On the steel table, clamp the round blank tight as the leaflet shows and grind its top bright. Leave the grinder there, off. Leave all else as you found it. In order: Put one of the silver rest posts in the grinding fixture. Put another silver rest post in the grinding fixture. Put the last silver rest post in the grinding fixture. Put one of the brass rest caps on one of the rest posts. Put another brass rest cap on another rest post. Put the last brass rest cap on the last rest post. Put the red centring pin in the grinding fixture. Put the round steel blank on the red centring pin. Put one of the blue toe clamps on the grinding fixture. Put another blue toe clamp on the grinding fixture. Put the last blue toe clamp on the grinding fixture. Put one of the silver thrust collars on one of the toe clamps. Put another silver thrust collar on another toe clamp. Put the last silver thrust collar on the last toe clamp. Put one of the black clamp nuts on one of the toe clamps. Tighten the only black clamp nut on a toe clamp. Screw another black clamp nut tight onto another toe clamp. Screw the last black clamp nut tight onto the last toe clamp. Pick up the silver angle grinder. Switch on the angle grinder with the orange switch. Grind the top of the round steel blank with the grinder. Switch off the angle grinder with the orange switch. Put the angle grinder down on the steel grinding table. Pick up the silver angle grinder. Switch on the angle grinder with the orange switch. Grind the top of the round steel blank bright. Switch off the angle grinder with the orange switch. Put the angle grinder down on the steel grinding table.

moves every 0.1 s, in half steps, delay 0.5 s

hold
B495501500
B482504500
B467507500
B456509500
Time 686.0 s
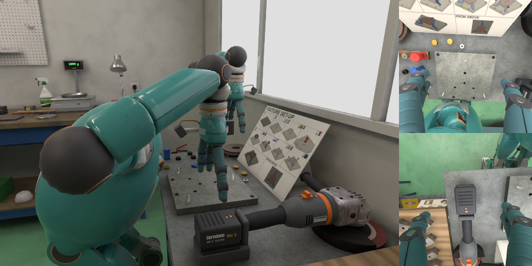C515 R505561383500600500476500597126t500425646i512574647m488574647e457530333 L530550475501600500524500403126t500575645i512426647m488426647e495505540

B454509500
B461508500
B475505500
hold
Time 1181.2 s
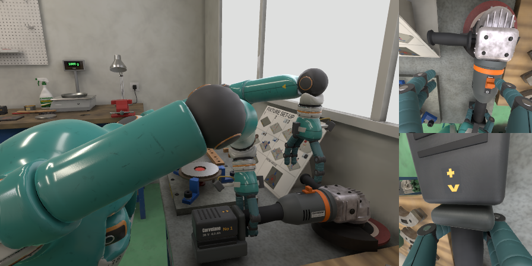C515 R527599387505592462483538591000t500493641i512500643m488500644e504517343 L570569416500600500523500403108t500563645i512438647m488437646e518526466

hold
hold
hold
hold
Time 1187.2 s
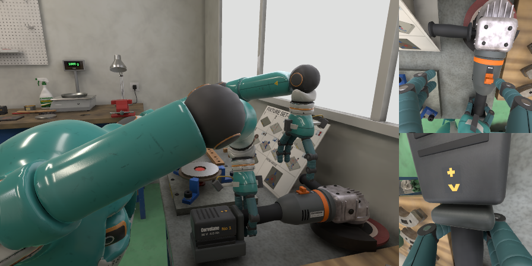C515 R527599387505593462483538591000t500493641i512500643m488500644e504517342 L564566414500600500523500403109t500563646i512438647m488437646e516524469

R500496500t500489502i500512500m500513500 L490456495500504500500
Rt500476503i500519501m500525500 L492468497
Rt500470503i500530501m500535499 L496480498
Rt500477502i500528501m500527500 L499490499
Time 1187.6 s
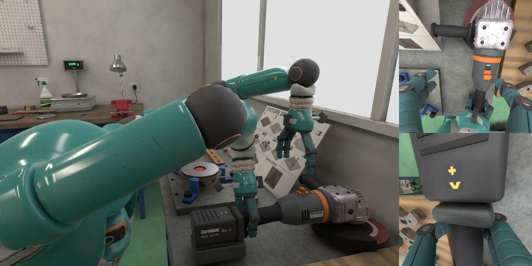C515 R527599387506593463483537591000t500490641i512505645m488505646e504517342 L563560414500600500521500402109t500563646i512438647m488437646e516522468

Rt500489501i500518501m500514501 L500496500
hold
Rm500500501
hold
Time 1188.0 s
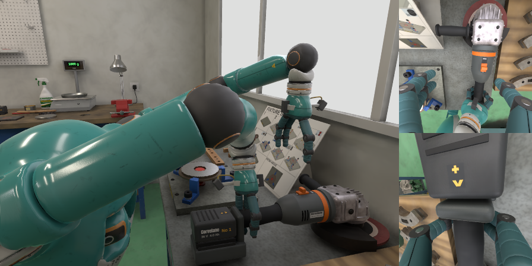C515 R527598387506593464484537591028t500474644i512518645m488521646e504516342 L561553414500600500520500402109t500563646i512438647m488437646e515519467

hold
R500492503
R498480507
R495462515
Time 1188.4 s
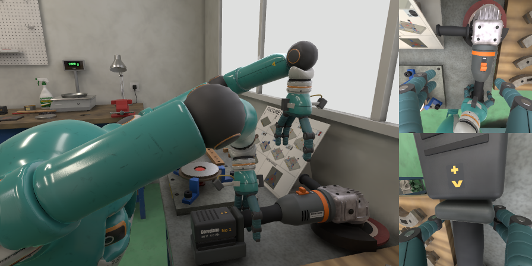C515 R527599387505593464483537592065t500458645i512540647m488541647e504517342 L561553414500600500520500402109t500563646i512438647m488437646e515519466

R495448521
R497436520504500502500
R500428514511498503500
R503416506523498503500
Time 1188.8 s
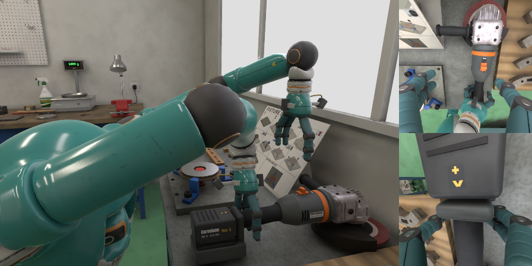C515 R527597388505593464483537592065t500458646i512540647m488540647e504516342 L561553414500600500520500402109t500563646i512438647m488437646e515519466

R504406499531500504500
R504404493535500505500
R506408492534498507500
R506430494527498505500
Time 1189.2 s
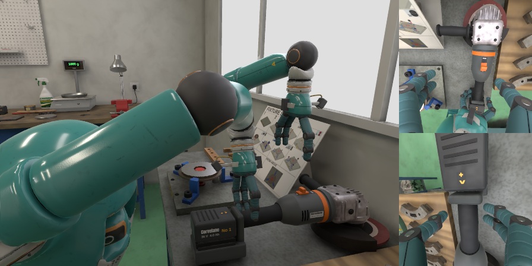C515 R527583392505594468482533593065t500458646i512540647m488540647e500510342 L561553414500600500520500402109t500563646i512438647m488437646e515519466

R503456497517500503500
R501480499508500503500
R500494500
R500500500500500500500
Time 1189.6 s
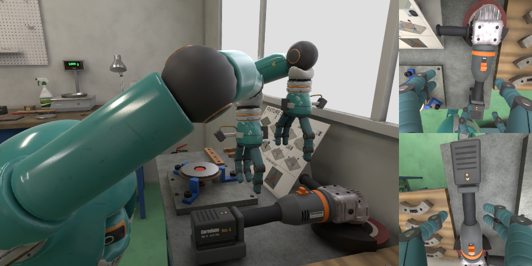C515 R528565392502599489481512598065t500458646i512540647m488540647e499504331 L561553414500600500520500402109t500563646i512438647m488437646e515519466

hold
R500502500 L501502499
R500514500 L510512490499500501500
R500532500 L522526479498500504500
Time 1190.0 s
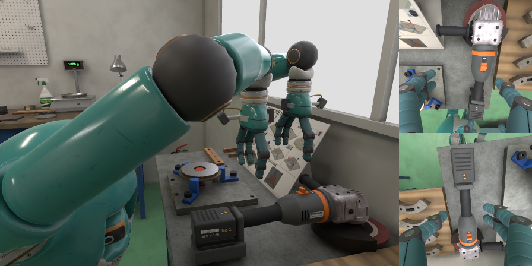C515 R528557391500600500481500598065t500458646i512540647m488540647e498502323 L561553414500600500520500402109t500563646i512438647m488437646e515519466

R503558500 L536542468498500507500
R504578499e514522495 L545552460500500508500
R501590499 L548558457500500508500
R500590500 L545560460498500507500
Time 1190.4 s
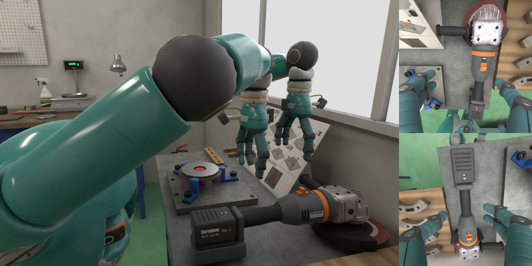C515 R528558392500600500481500598065t500458646i512540647m488540647e498503323 L562554413500600500520500402109t500563646i512438647m488437646e516519465

R500582500500498500500 L532562473497500506500
R500572500 L516564485
R500564500 L504568493500500500500
R500556500 L497568497e504524516
